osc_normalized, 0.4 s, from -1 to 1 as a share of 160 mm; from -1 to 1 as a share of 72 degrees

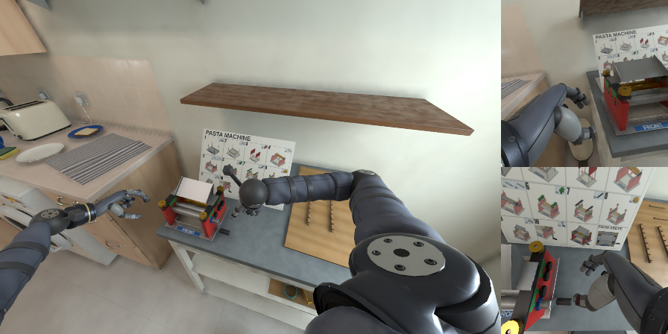R 460 -220 102, 26 42 -87, 34 -88 -32, 46, tips 14 16 124, 24 77 126, 6 77 125, -10 40 66, -22 40 59. L 683 77 98, -14 -60 -79, -73 60 -33, 45, tips 15 -17 124, 24 -76 125, 7 -77 126, -10 -40 66, -22 -39 59. Base. Head -33 39. Camera 122 -47 617, 65 -43 -63, -55 -84 0

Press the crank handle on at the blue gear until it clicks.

[-0.203, -0.077, 0.134, -0.069, -0.048, -0.023, 0.07, 0.005, 0.009, -0.002, -0.006, -0.007, 0.000, 0.000, 0.000, 0.000, 0.000, 0.000, 0.000, 0.006, -0.004, 0.002, 0.004, 0.021, 0.011, 0.009, -0.006, 0.000, 0.06, 0.000, 0.000, 0.000, 0.000, 0.000, 0.000, 0.000, 0.000, 0.000, 0.000, 0.000, 0.000, 0.000, 0.000, 0.000, 0.000, 0.000, 0.000, 0.000, 0.000]
